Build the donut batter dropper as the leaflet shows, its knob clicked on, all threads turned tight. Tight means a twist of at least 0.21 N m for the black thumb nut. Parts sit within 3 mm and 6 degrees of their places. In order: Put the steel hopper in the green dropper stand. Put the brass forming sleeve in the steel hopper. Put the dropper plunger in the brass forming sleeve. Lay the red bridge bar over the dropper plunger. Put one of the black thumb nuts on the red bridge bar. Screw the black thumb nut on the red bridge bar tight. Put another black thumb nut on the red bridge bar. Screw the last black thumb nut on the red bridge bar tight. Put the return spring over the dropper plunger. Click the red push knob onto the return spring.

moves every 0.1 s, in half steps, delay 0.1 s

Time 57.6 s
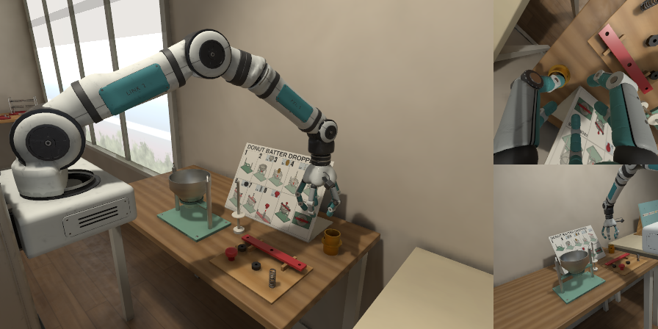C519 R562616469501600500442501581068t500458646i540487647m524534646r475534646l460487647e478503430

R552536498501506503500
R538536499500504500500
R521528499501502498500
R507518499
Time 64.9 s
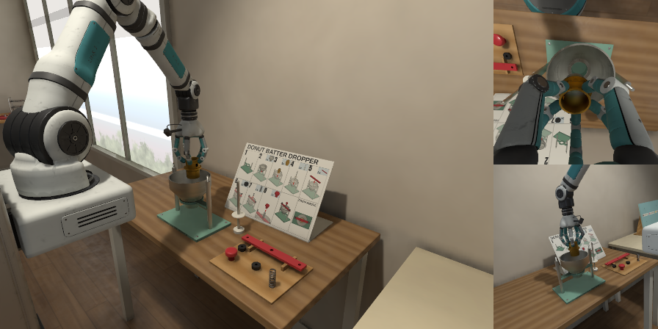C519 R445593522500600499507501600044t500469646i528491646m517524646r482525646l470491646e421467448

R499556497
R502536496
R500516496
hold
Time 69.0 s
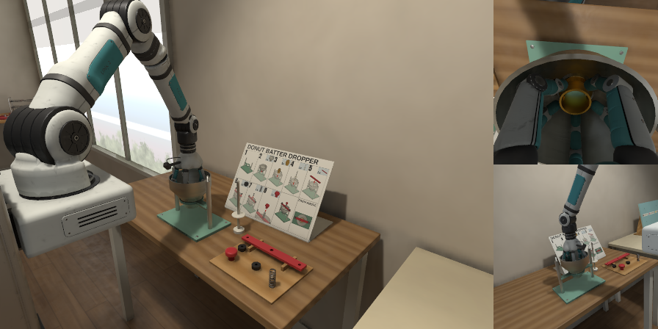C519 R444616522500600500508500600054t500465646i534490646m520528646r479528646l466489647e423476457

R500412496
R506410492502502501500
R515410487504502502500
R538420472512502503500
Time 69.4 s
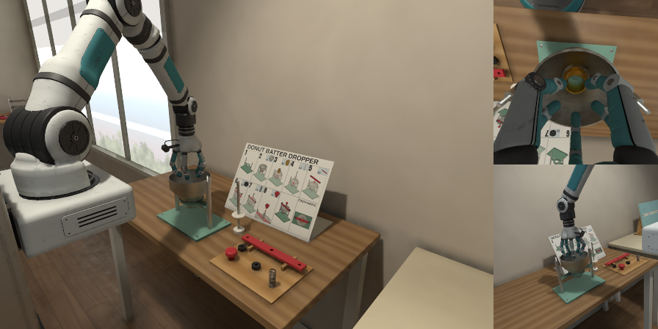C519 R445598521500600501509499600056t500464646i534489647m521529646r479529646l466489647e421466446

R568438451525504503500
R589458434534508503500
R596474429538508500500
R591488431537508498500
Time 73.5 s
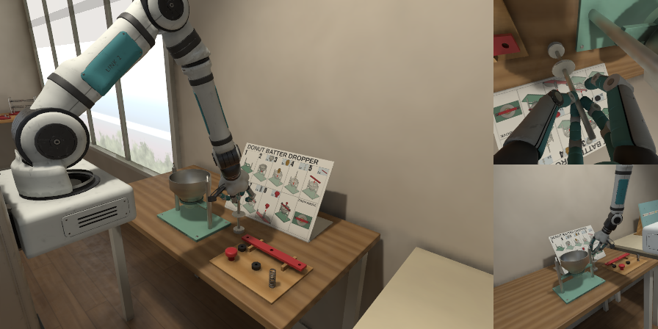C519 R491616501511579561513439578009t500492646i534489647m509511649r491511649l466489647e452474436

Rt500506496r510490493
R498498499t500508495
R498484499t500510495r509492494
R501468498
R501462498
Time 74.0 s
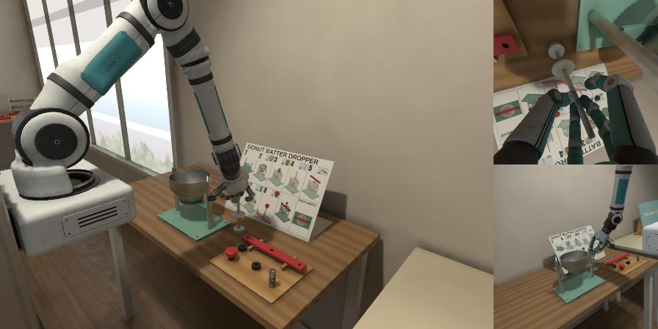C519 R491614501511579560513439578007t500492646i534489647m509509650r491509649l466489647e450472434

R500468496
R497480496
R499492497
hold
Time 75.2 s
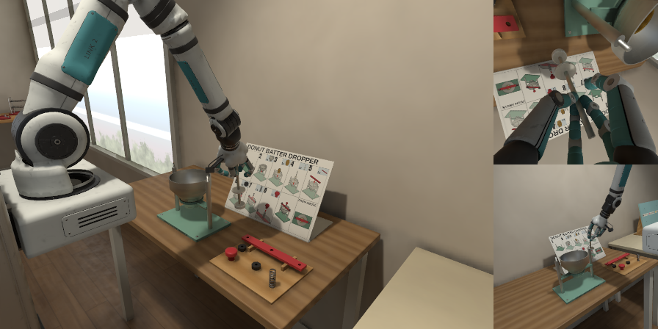C519 R489584502509581559513441579006t500493646i534489647m510510650r491509649l466489647e433457421

R464396514494492504500
R448396521494488504500
R426412529492484503500
R407436537492480503500
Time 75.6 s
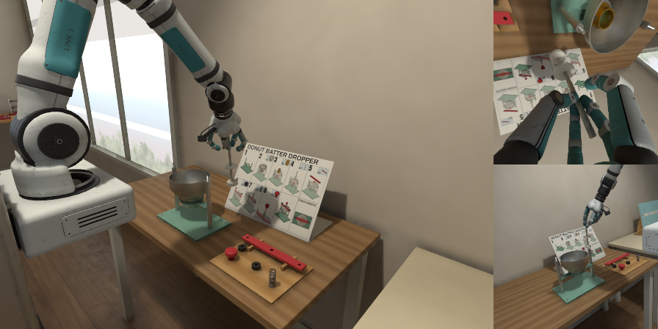C519 R477563507503584555507445583006t500493646i534489647m509510650r491509649l466489647e419451412

R392468544495476502500
R389494546495474502500
R395518543495476502500
R410536534496478503500
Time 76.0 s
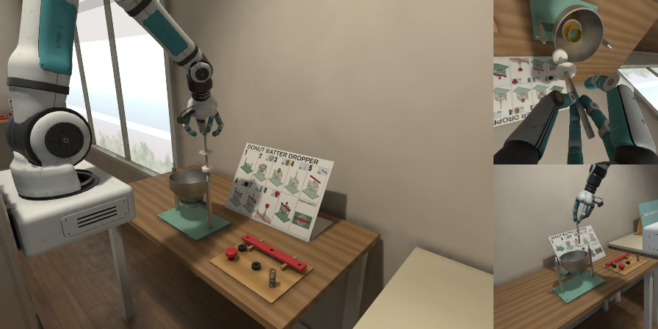C519 R456560516494586551494449586006t500493646i534489647m509510650r491509649l466489647e414450413

R443550521499486502500
R476556508500494500500
R494550499
R500538496
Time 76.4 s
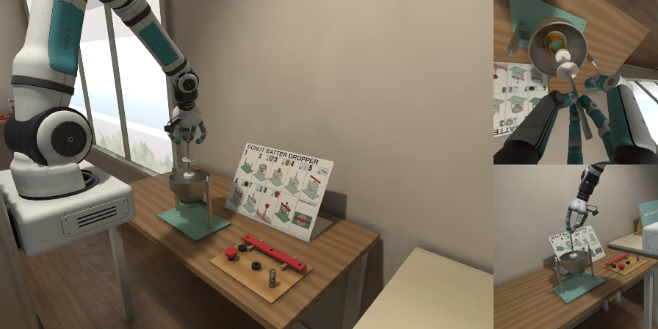C519 R445572520489587548487451586006t500493646i534489647m509510650r491509649l466489647e417452421

R500518496
R500504496
hold
hold
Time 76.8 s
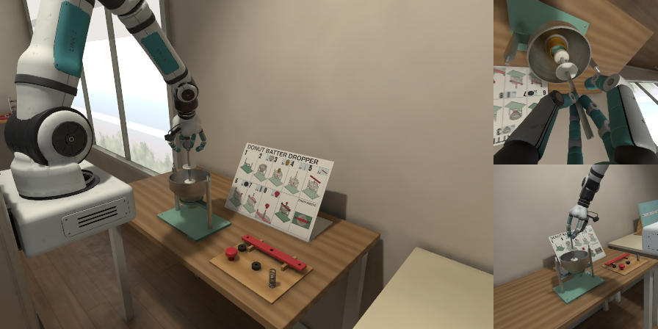C519 R445576520489587548487450586006t500493646i534489647m509510650r491509649l466489647e417453422

R501510498499500502500
R503522499496500503500
R503524499
R499520497
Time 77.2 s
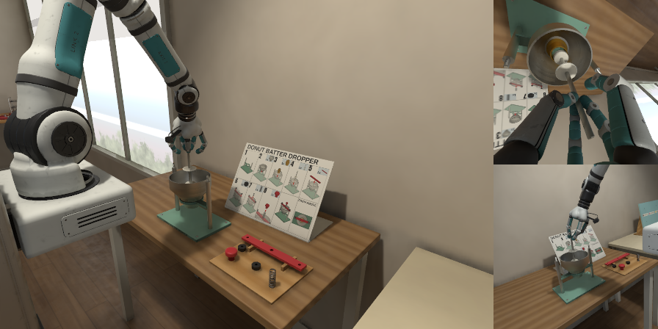C519 R445579520488587547487452587006t500493646i534489647m509510650r491509649l466489647e419454426

R498530495
R498544495
R500552496
R501550498
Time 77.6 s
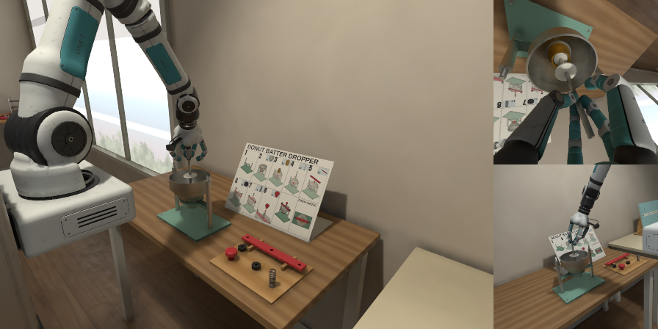C519 R445588520488588547487452587006t500494646i534489647m509510650r491509649l466489647e422457431

R501544498
R500536496
R500520496
hold
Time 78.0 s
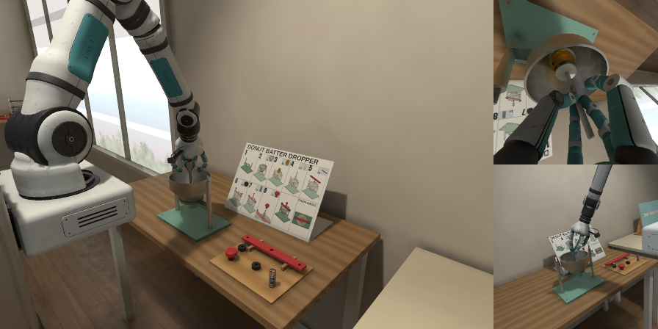C519 R445597520488588547487452587006t500494646i534489647m509510650r491509649l466489647e425461436

hold
Rt500490500i512496500m504505500r496505500l487496500
Rt500487500i520493503m505508501r495508501l480493503
Rt500487499i520493502m505508500r495508500l480493502
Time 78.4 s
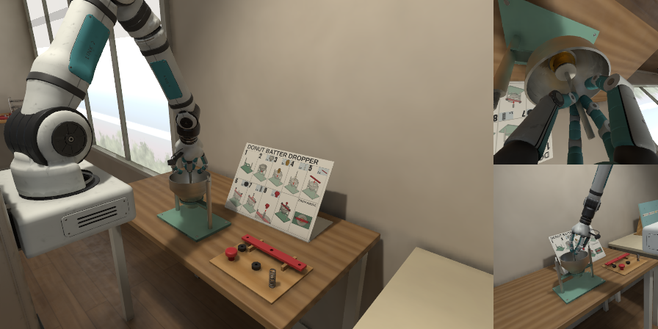C519 R445598520488587547487452587015t500487646i544486648m512513650r489512649l456486648e425461437

R499498497t500487497i521493500m505508500r495508500l479493500
Rt500484501i521493499m505508500r495508500l479493499
Rt500488502i521493497m505508499r495508499l479493497
Ri520494496m505508499r495508499l480494496
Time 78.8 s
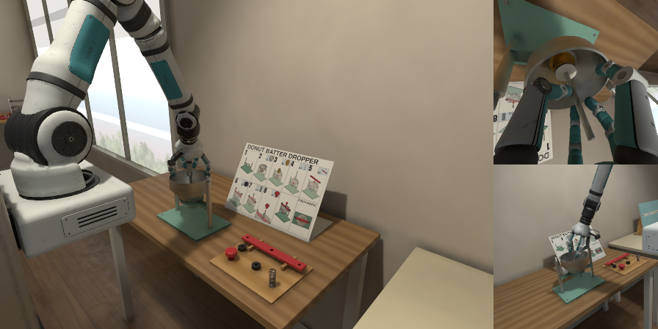C519 R445598520488587547487452587041t500469646i570477648m517522650r483521649l431477648e425461437

Ri516495496m504507498r496507498l484495496
Ri512496497m502504498l488496497
Ri509497498r499502499l491497498
Ri507498498l492497498
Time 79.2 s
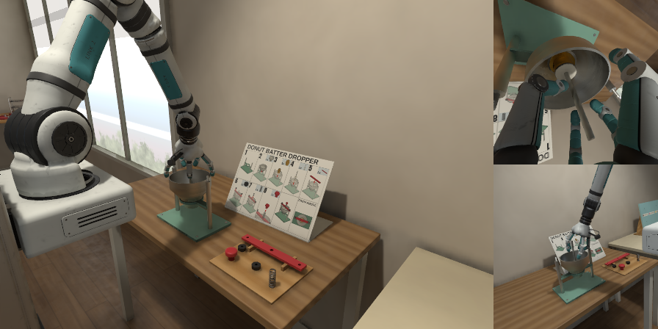C519 R445598520488587547487452587052t500468646i587472644m520528647r479528647l413472644e425461437

Ri507498498l493498498
R502494496i507498498l493498498
R503472490i506498498l495498498
R504448482i503499499
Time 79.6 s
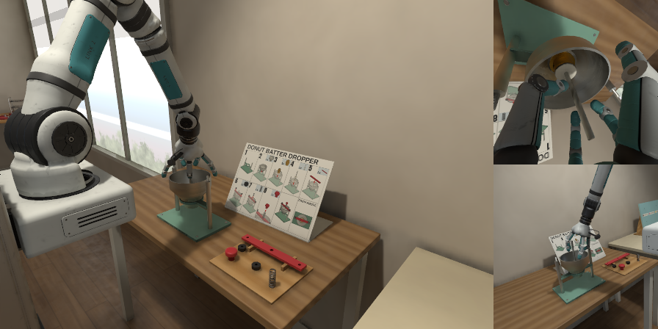C519 R445597520488587547487452587052t500468646i595469642m521528647r480528647l405469642e424460435

R508434475
R514436471498504499500
R533458465497510501500
R552486456496516500500
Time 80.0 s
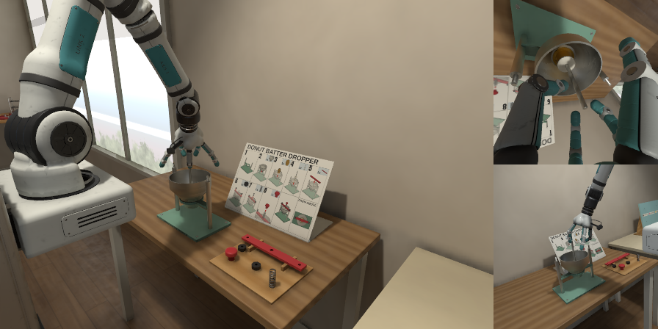C519 R448584515489588547489452587052t500468646i597469641m521528647r480528647l404468641e420454424

R569512444488522501500
R580528434484530501500
R586538432482534500500
R588544433481534502500
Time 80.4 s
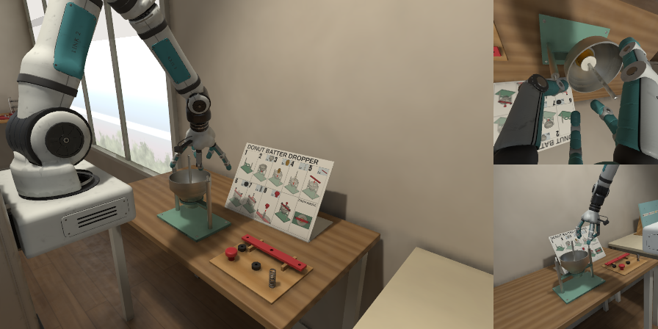C519 R466588501498592539509462592052t500468646i597469641m521528647r480528647l404468641e425455423

R587550435480534504500
R587552435480534504500
R584552436479534501500
R583554438479532503500
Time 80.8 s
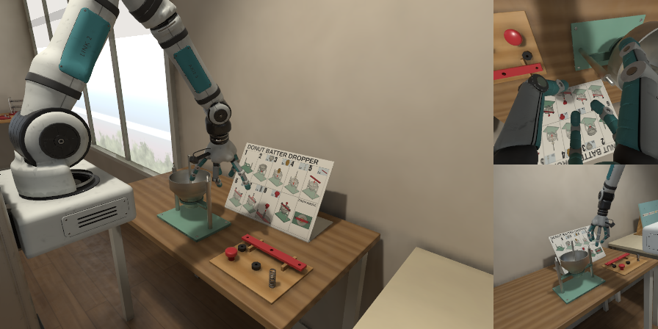C519 R485600487503597525534476591052t500468646i597469641m521528647r480528647l404468641e437460427

R583556438480532504500
R583560438482532505500
R580562441482532505500
R577564442481530507500
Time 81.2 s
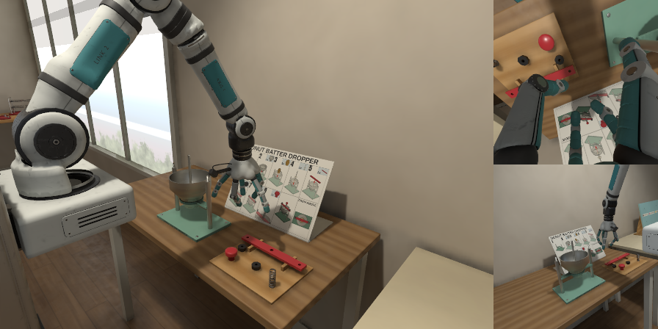C519 R503613473502599510556490582052t500468646i597469641m521528647r480528647l404468641e451470430

R567564448485526504500
R557564456488520503500
R539554470493514501500
R523544480497508501500
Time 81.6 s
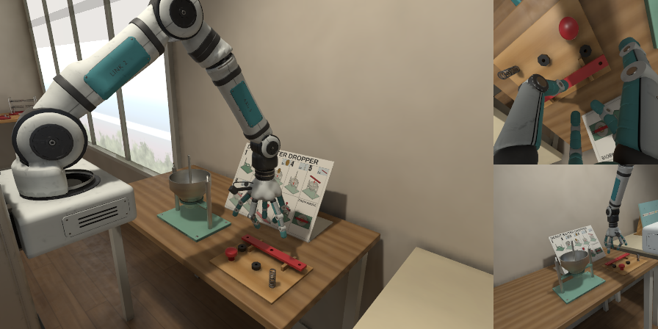C519 R515626464500600501568500574052t500468646i597469641m521528647r480528647l404468641e464483431

R510530489
R504518495
R501508498499500497500
hold
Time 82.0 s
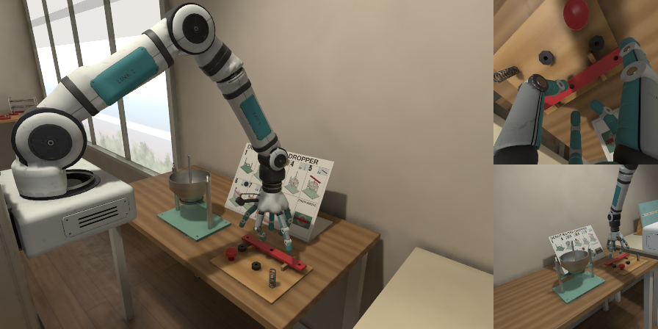C519 R518632462500600500569500572052t500468646i597469641m521528647r480528647l404468641e467486432

R498498499
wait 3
R498498499
hold
hold
R498498499
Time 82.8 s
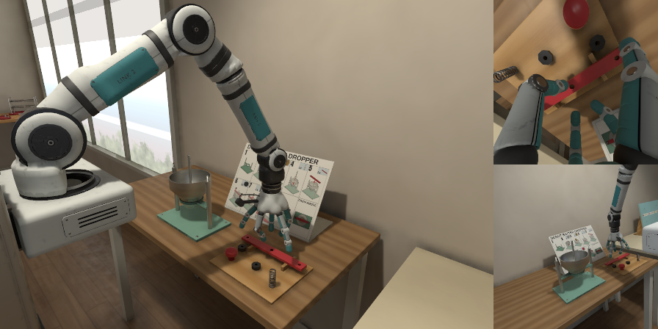C519 R518632462500600500569500572052t500468646i597469641m521528647r480528647l404468641e467486432

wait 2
R499520497
R497540496
R498548499
R498544499
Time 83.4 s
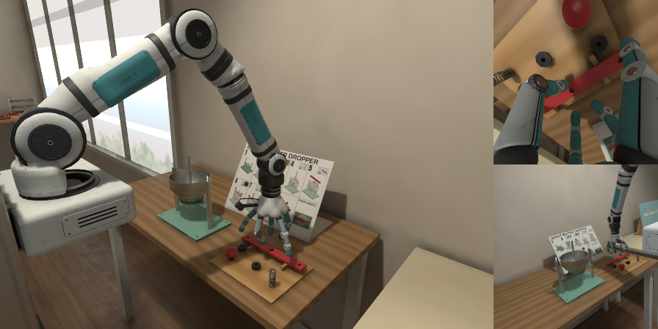C519 R517638462500600500569500572052t500468646i597469641m521528647r480528647l404468641e469491434

R499538497
R499528497
R498514499
hold
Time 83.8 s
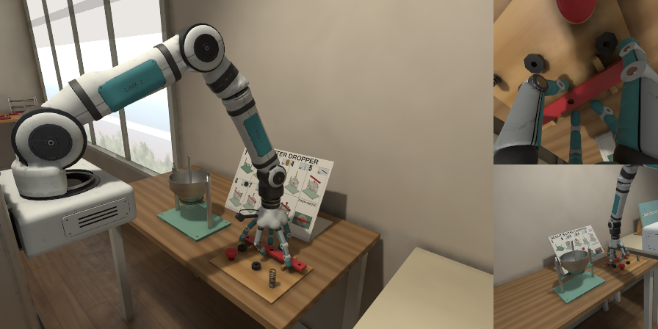C519 R517646462500600500569500572052t500468646i597469641m521528647r480528647l404468641e471496435

hold
hold
Rt500508501m496495500r504496501
hold
Rt500510500m496495500r504495500
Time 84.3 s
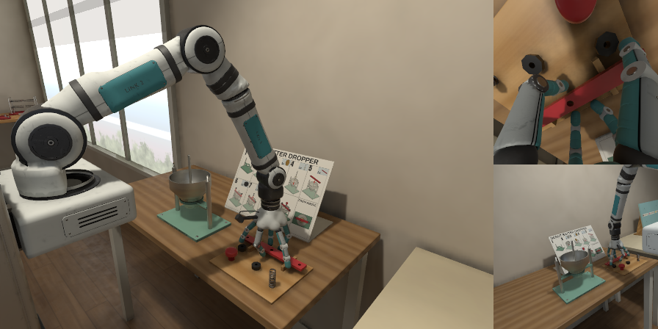C519 R517646462500600500569500572043t500473647i597469641m518525647r482525648l404468641e471496435

Rm496495499r504494499
Rt500504499
Rt500505499
Rt500506499m497496500r502497499
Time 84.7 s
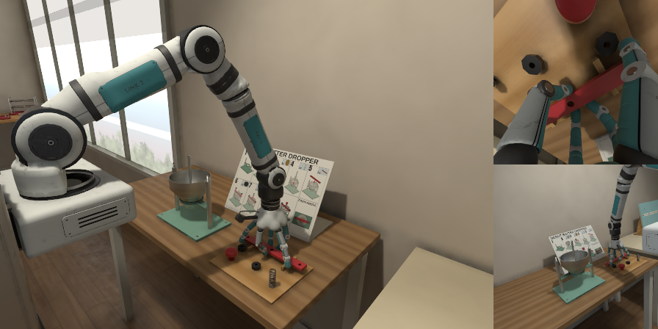C519 R517646462500600500569500572034t500478647i597469641m515522647r485521647l404468641e471496435

Rt500508498m497494499r503495498
Rt500508497m496493499r503494498
R499500497t500508496m496492497r504492497
Rt500508495m496491496r504491496
Rt500508493m498492496
hold
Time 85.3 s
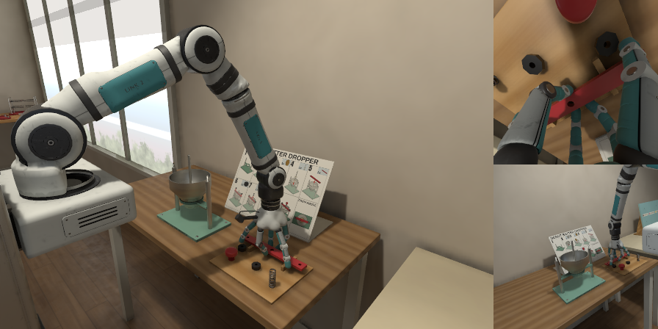C519 R517646462500600500569500572031t500479647i597469641m514520648r486520647l404468641e472496435

hold
R500476500
R500454500
R501448498
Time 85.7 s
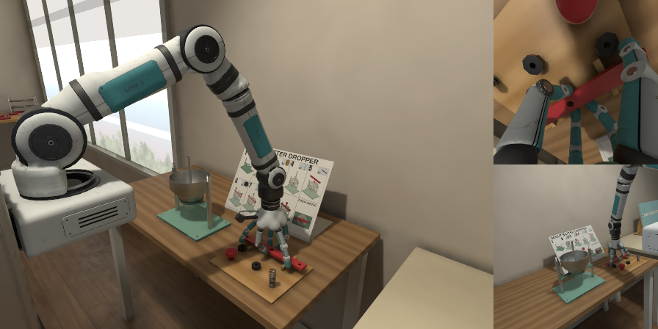C519 R517641462500600500569500572031t500478646i597469641m515519647r486520647l404468641e470493434

R499458497
R498474499
hold
hold
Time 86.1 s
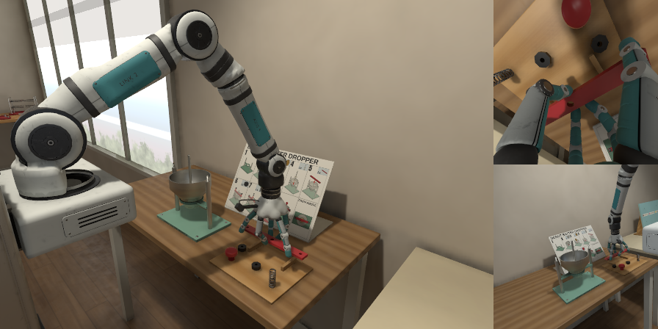C519 R517636462500600500569500572031t500478646i597469641m515519647r486520647l404468641e468489433

hold
R498464499500502500500
R496426500500504500500
R490398506500506500500
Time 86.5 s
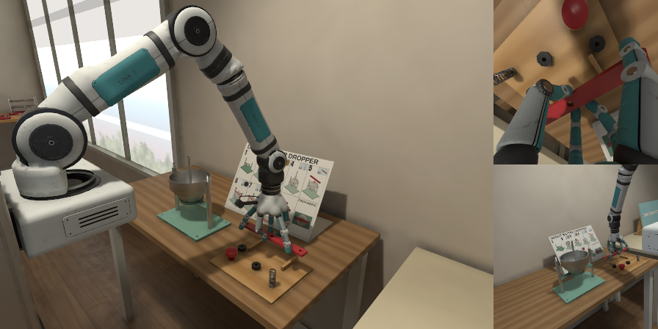C519 R517628463500600500570500571031t500478646i597469641m515519647r486520647l404468641e465483431

R481388511500508500500
R473384520500510500500
R464388529500512500500
R453396537500510500500
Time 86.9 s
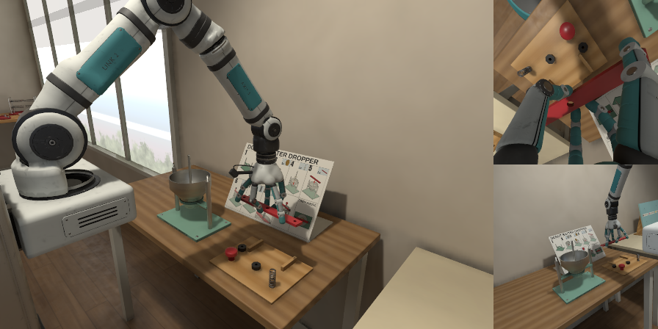C519 R512604467501600500576499566031t500478646i597469641m515519647r486520647l404468641e451469427

R443404546500508500500
R433414552
R426426558500502500500
R420438564500500500500
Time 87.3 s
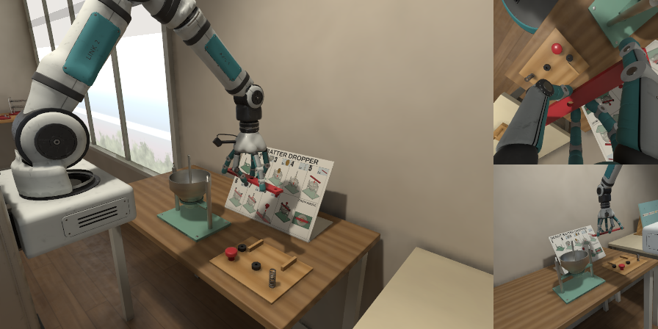C519 R497585479502600500578499562031t500478645i597469641m515519647r486520647l404468641e437460425

R416450568500498500500
R411460570500496500500
R411466570503496499500
R410472572503496499500
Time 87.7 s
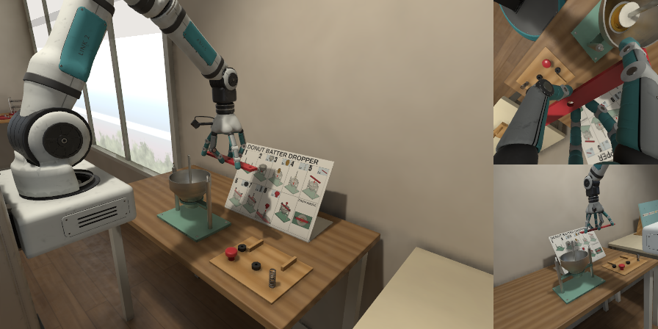C519 R476576497503600500577497564031t500478645i597469641m515519647r486520647l404468641e426456426

R410476572502496501500
R407480573502496501500
R410484572502496501500
R412492568502494501500
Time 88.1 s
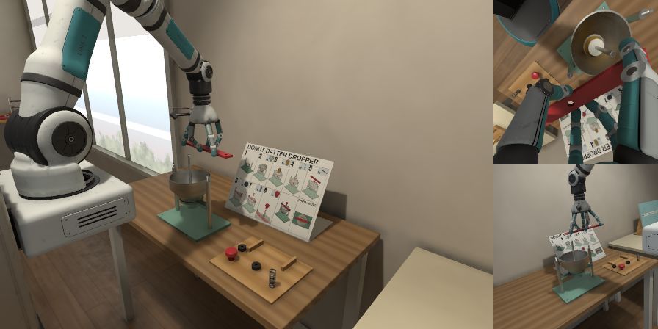C519 R456572513503600501574497567031t500478645i597469641m515519647r486520647l404468641e420457431

R419500563502490501500
R436514549502490501500
R457524535502492501500
R479528516
